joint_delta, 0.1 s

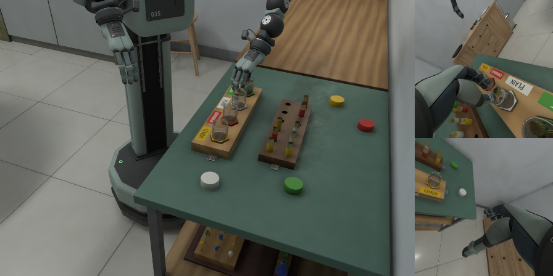R joints 152 51 46 117 62 -4 -29, 492 -264 231, 0 0 -100, 100 0 0, 81, tips 13 -10 103, 18 89 104, 3 90 105, -11 90 102. L joints 128 30 31 105 -1 -18 -72, 503 77 105, 0 -14 -99, -40 91 -13, 21, tips 12 -21 105, 20 -56 106, 5 -54 105, -9 -34 52. Torso joints 669. Base. Camera 1320 -500 667, -69 39 -61, 48 88 3

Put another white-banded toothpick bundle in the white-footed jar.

L521498504489517493534512t501505500i500494499m500493500r500500503 B500500500
